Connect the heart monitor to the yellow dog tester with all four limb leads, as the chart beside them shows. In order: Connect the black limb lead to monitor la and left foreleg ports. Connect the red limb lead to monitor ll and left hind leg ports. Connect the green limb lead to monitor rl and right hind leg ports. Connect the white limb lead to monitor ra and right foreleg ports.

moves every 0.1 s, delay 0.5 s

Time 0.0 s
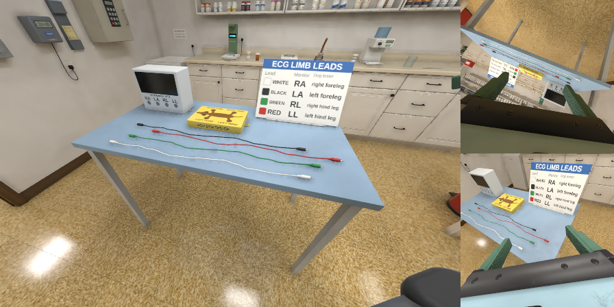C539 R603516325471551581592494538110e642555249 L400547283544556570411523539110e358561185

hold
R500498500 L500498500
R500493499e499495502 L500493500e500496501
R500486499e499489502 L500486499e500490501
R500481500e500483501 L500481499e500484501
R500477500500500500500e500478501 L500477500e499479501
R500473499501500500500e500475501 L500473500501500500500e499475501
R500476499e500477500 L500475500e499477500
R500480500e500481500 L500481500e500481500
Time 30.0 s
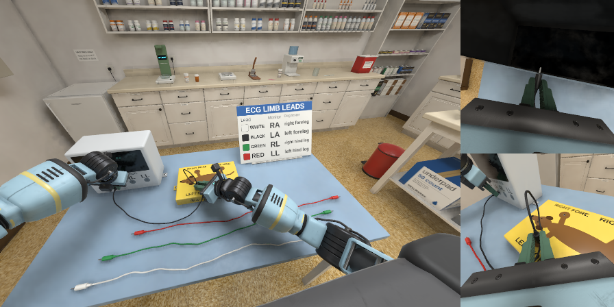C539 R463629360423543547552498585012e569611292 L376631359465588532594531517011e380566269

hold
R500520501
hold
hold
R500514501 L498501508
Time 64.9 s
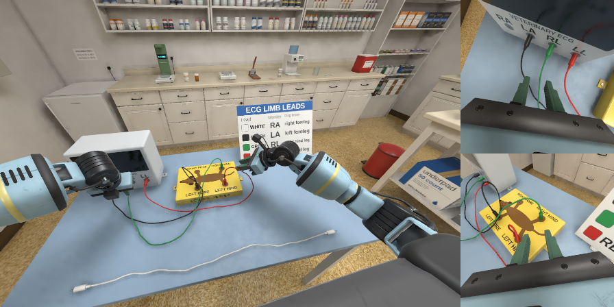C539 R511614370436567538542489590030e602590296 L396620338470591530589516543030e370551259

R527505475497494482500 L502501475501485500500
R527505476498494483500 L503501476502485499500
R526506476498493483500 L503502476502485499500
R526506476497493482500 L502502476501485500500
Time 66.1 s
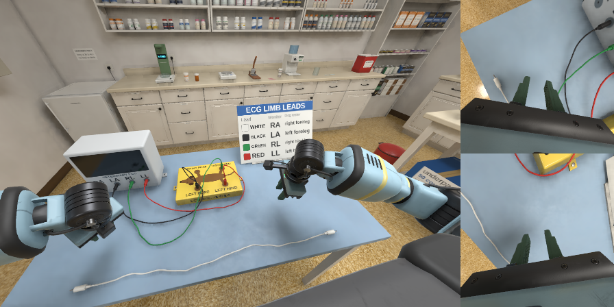C539 R547619337497598520502480598030e616575292 L399621304457589512541508591030e365555250

R526508479498494483500e503494499 L501506478502485500500
R527510479498494483500e504489500 L500507478501485500500
R525510481498495484500e503491501 L500507481501486499500
R523510484498496486500e502494501 L499508483501488499500
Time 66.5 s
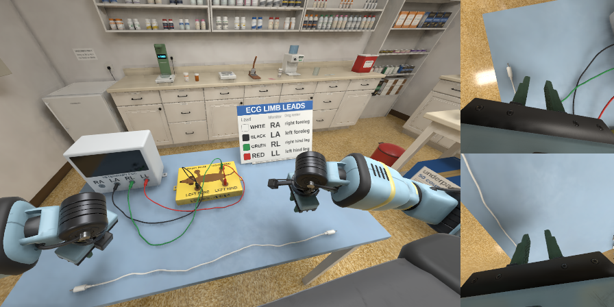C539 R558622327521596517489485598030e618575290 L400622294456589504519505598030e363556247

R520510487498496488500e501495501 L498508485501490500500
R517509490499497490500e501495501 L498508488501492500500
R513508494499498494500e501496500 L498508492501495500500
R509507497499499497500e502498499 L497508496500497500500
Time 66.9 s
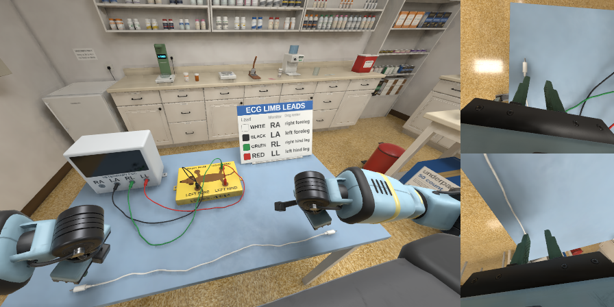C539 R570626318544588518477492597030e620571290 L400625285456590497496502600030e362559244

R505505499e501499499 L498505498
hold
hold
R500501500
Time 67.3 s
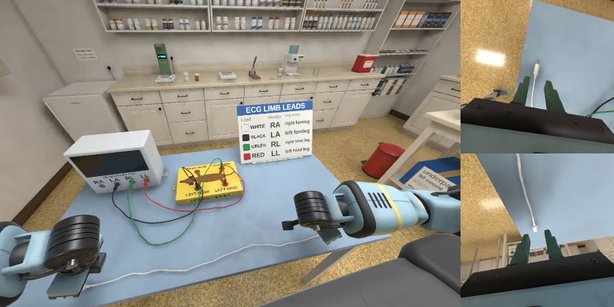C539 R578630312557580518471499596030e621569290 L399629279457590492482500598030e361561241

hold
hold
R503504502500504499493 L496506501501500500493
R506509504500508499500 L492513501501501500500
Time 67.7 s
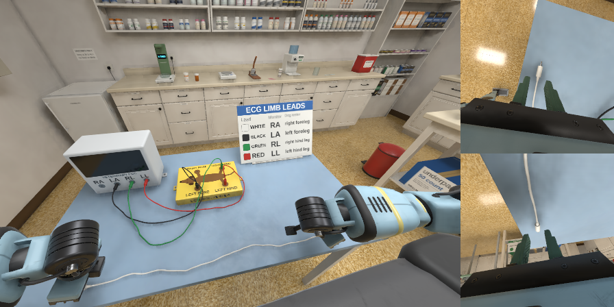C539 R580632312558579518470500596030e621569289 L399630278457590491481500598030e361561240

R510514505500508500500 L489518500
R512516505500507500500 L488519500
R511514504 L490517499
R508512502500502500500 L493513499
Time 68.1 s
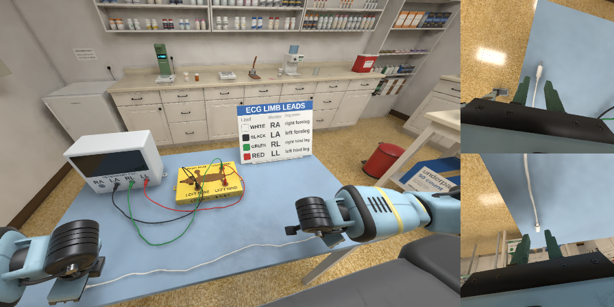C539 R580632312559579517473500596025e621569290 L398631279457590492481500598025e361561240

R504509501 L497510500
R501506500 L499507500
hold
hold
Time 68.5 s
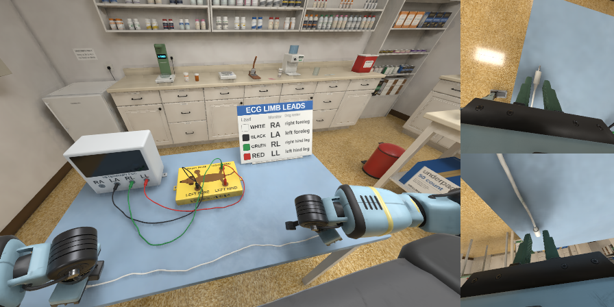C539 R585639314561579511482500598023e621570288 L393639278457590492481500598023e360563237

R500501500
R500502500500500500477 L499502500500500500477
hold
hold
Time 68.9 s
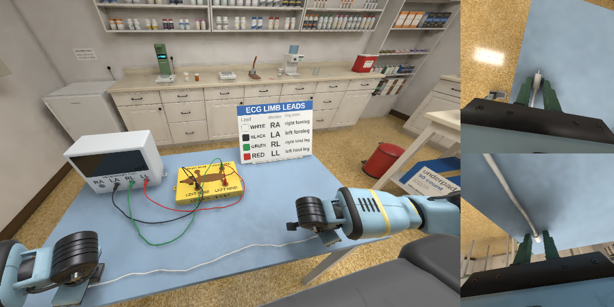C539 R586641314561579510483500599023e621571288 L393642279457590492481500598023e360564237

hold
R500500500 L500500500
R497492500500500501500 L500494502500502501500
R492482501500501502500 L500486505499504501500
R483473505501502505500 L498481509498507501500
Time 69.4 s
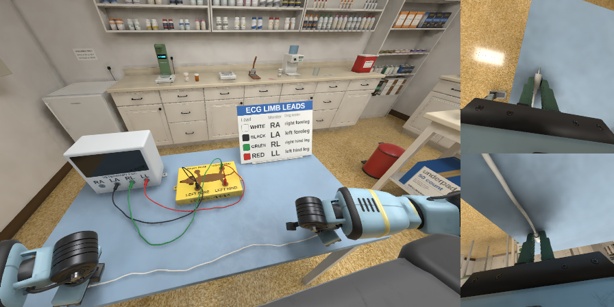C539 R586641315561579511483499599012e621571288 L392642279457590492482500598012e360565237

R475468509501503508500 L496482513497510502500
R467467514502504511500e491489514 L493485516496512503500
R462469518502505513500e487484518 L492488517496514503500
R459472520502505514500e485486519 L491491517496514503500
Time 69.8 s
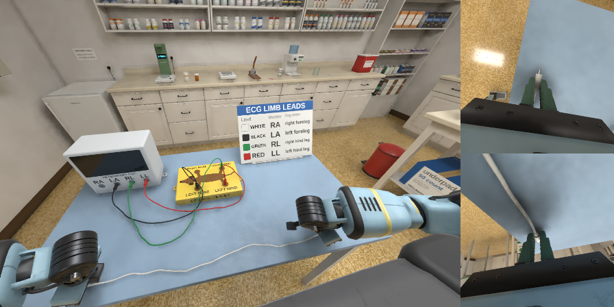C539 R584637314560579510484499599012e622570288 L392639279456590493484500599011e360563237

R457474521503505516500e485492516 L491492518496514503500
R456476521503506516500e484495516 L491495517496514503500
R454476523503506517500 L491494518496514503500
R454479524503506517500 L491496518496514502500
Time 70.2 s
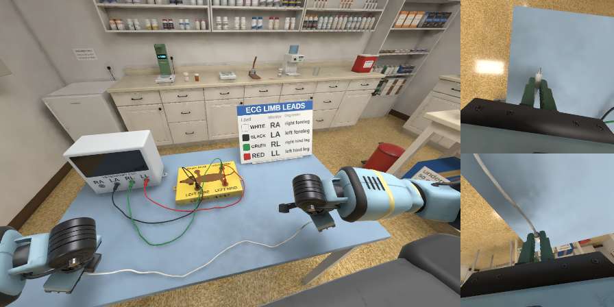C539 R571624320547588510490494599012e618565294 L390632286452588496502505600011e360560240

R454481524503506517500 L490496519496514502500e502492506
R453482524503506518500 L490496518496514503500
R453482525504506518500 L491497518496514503500
R453483525504506518500 L491498519496514503500
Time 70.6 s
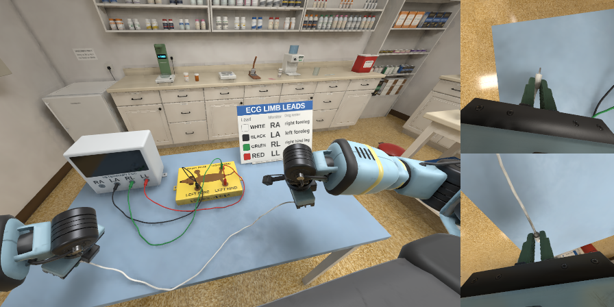C539 R551612330525596511501488599012e611562302 L386629294448585502523512597011e361558242

R453485526503506517500 L491498519496514503500
R453486526503506517500 L490498519496514503500
R453487527504506518500 L490499519496514502500
R452489527504506518500 L490500520497514502500
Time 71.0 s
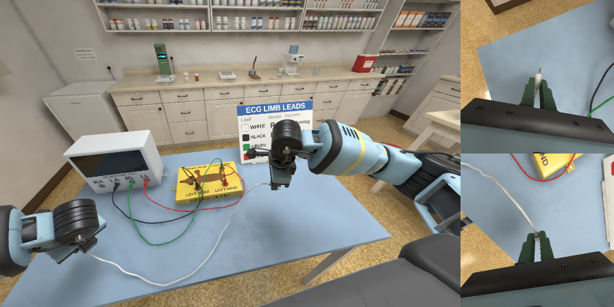C539 R531604341501599515514485598012e602562308 L382628302445583508542520588011e362555245

R452490527504506518500 L490499520497514503500
R452491528504506517500 L490499520496514503500
R451493528504506517500 L491500521496514503500
R451497528504506518500 L490501521496514503500
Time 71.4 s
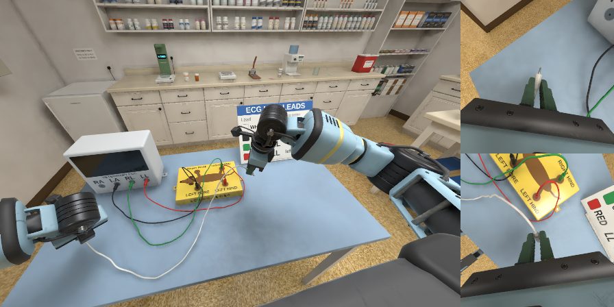C539 R510597353477595520527486595012e591564313 L378627310444582514559527576011e363554246

R452501529504506517500 L490501522496514503500
R452506528504506516500 L490501523496514502500
R454513527503505516500 L490502523496514502500
R461524524503505513500 L490503524496514503500
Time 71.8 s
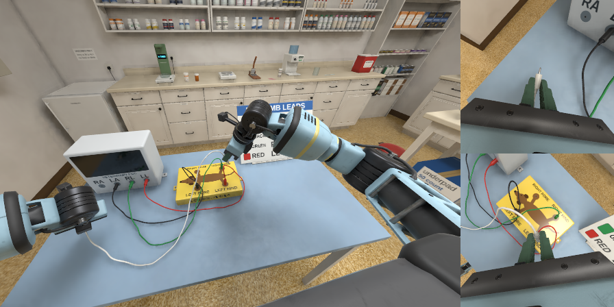C539 R489593365455585528538490592012e579567316 L373627319444580521572534560011e364553248

R469535519503504510500 L490502526497514503500
R481541512502502507500 L490503526497513503500
R492542506501501504500 L490504525497511502500
R499537501501501501500 L492504523498508502500
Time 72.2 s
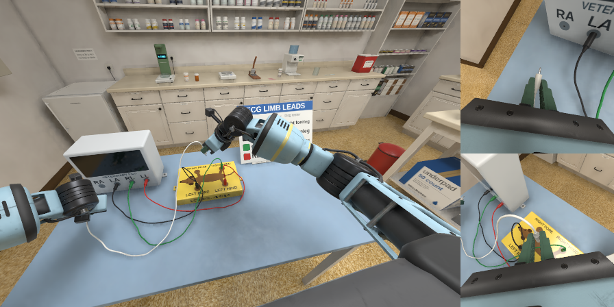C539 R468596378439570536547497588012e564573316 L369627329447580528582540541011e365553251

R502530499 L494504520499506501500
R503521499 L496503515499504501500e508500511
R502513499 L498502510
R501507499 L499501505
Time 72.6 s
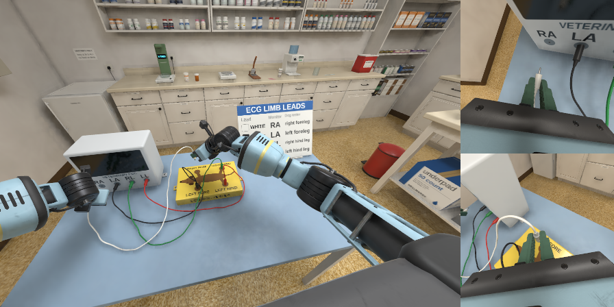C539 R459612384433562540551500586012e555582313 L364629341449579534586546522011e369553256

L500501502
R500501500
hold
hold
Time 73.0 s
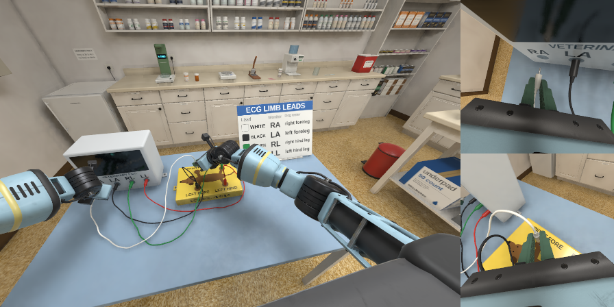C539 R459621383433562541552499586012e555586311 L363630348450579536587547516011e372554261

hold
R500501499500500501500 L499500500499500500500
R500502499 L499500502
R500503500501500501500 L500500504499501499500
R500503500501500501500 L500500505499501499500
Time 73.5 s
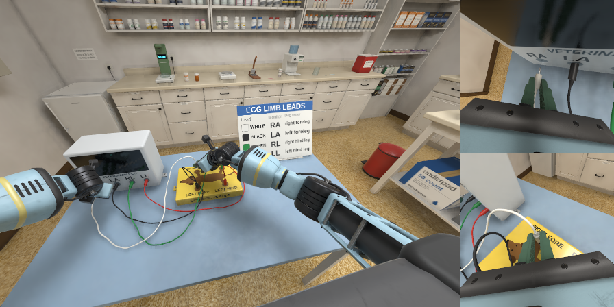C539 R460622383433562541552499586012e555586311 L363630348450579536587547516011e372554261

R500504500 L499500504499500500500
R500503500 L500500504499500500500
R500504500 L499500504
R500504500 L499500505
R500505499 L499500505
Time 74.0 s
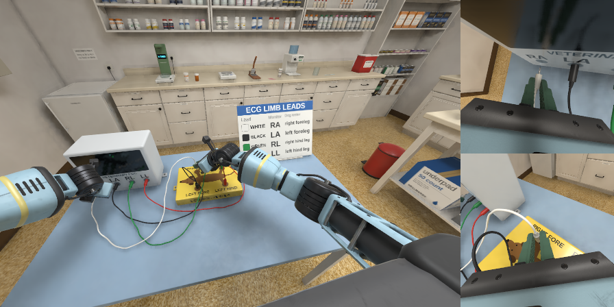C539 R459623383432561541552499586012e555587310 L362631349451580535587547515011e373554262

R500505499 L499500505
R500506500 L499500505
R500507501500500500500 L499500506
R500508501 L499501506
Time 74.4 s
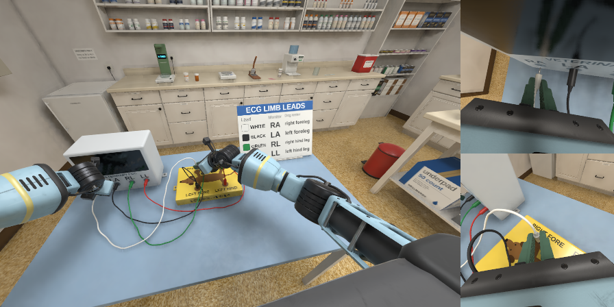C539 R460625383432561541552499586012e555588310 L362631351451581534587547514011e375555264

R500510501 L499501507
R500509501 L499501507
R500511501 L499501508
R500513501 L499501509
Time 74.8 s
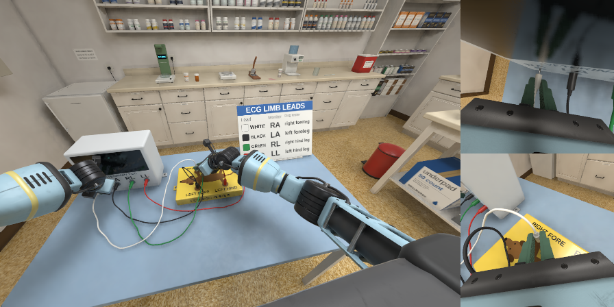C539 R459626383432560541551499586012e555589310 L362630353451581533587547514011e376555266

R500515501 L498501510
R500517501 L498501511
R501515501 L498500510
R501516501 L499500510
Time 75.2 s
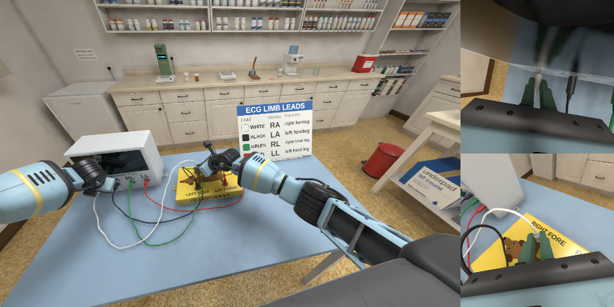C539 R459628384431559542552499586012e554590310 L361631355451581533587547515011e377556267

hold
hold
R501511501 L499501507
R501507501 L500501504
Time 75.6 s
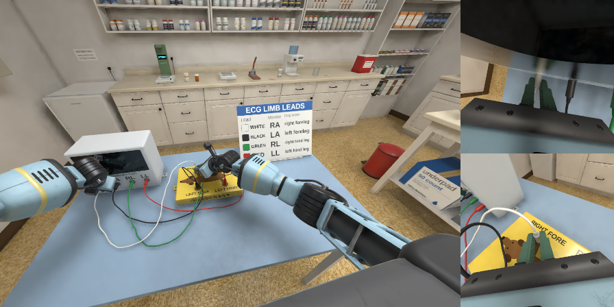C539 R459629384431558542551499586012e553590310 L361631356451581532587547515011e378556269

R501503501 L500500501
R501500501 L501500499
R501499501 L501500499
L501500498
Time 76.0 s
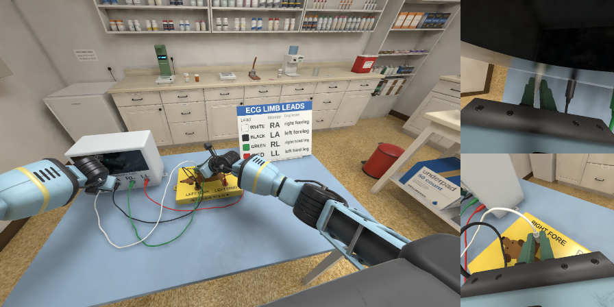C539 R459629384430558543552499586012e554591310 L361631357451581532587547515011e378556269

R501498501
hold
hold
R501499501501500500518 L501500499499500500519
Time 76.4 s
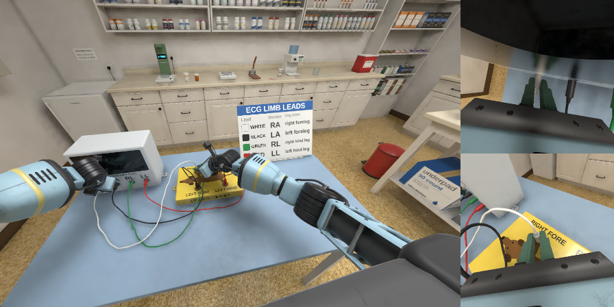C539 R460629383431560541551500586012e554590309 L361630355451580534587547515011e377556266

hold
R501501500500500500500 L501501500500500500500
R501501499 L500501500
R503495498 L501497498
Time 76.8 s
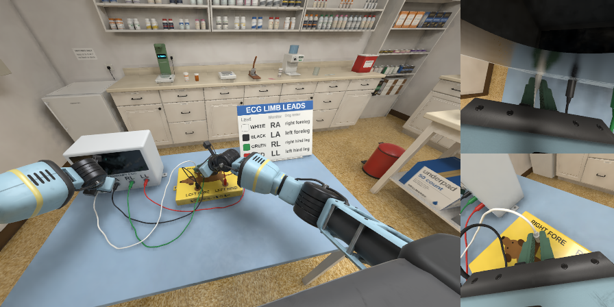C539 R460629383432561541551500586012e554589309 L361630355451580534587547514011e377556266

R508487495 L504492494500499500500
R516480491 L508487488500498500500
R525476487e535495502 L510483483500497500500
R532472483 L509481477500495500500
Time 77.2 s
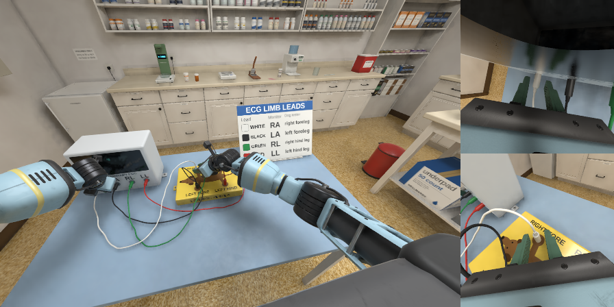C539 R460629383432560541551499586029e554590309 L362631355451580534587547514030e377556266

R537470480 L507480472500493500500
R540472478 L505482468499491500500
R542474478499499500510 L504484467499490500510
R543476478 L503486466500489500500
